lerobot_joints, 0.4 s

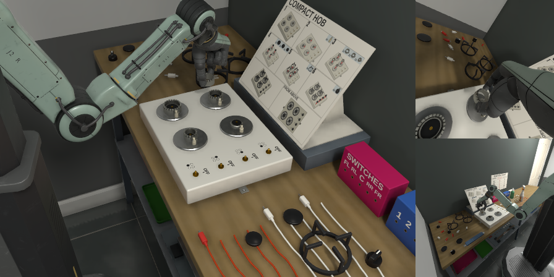R joints 67 17 106 21 -92 -29, 376 -472 942, 0 0 -100, 86 -51 0, 23, tips 19 27 149, 20 83 150, 8 54 76, -14 52 67. Torso joints 677. Base. Camera -621 -313 1559, 76 -12 -64, -15 -99 1
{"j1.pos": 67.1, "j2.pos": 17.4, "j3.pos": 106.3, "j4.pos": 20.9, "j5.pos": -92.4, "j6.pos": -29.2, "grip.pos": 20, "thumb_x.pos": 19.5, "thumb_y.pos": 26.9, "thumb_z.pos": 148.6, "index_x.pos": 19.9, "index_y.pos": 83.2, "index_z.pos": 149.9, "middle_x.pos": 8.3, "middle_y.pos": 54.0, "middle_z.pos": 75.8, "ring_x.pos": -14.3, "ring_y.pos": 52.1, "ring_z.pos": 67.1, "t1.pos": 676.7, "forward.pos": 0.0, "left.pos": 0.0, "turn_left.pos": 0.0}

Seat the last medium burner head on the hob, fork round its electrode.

{"j1.pos": 67.3, "j2.pos": 14.7, "j3.pos": 110.5, "j4.pos": 11.4, "j5.pos": -90.1, "j6.pos": -15.5, "grip.pos": 6, "thumb_x.pos": 20.3, "thumb_y.pos": 39.7, "thumb_z.pos": 146.5, "index_x.pos": 21.4, "index_y.pos": 70.8, "index_z.pos": 147.4, "middle_x.pos": 8.3, "middle_y.pos": 53.3, "middle_z.pos": 76.4, "ring_x.pos": -14.3, "ring_y.pos": 52.2, "ring_z.pos": 67.1, "t1.pos": 676.7, "forward.pos": 0.0, "left.pos": 0.0, "turn_left.pos": 0.0}
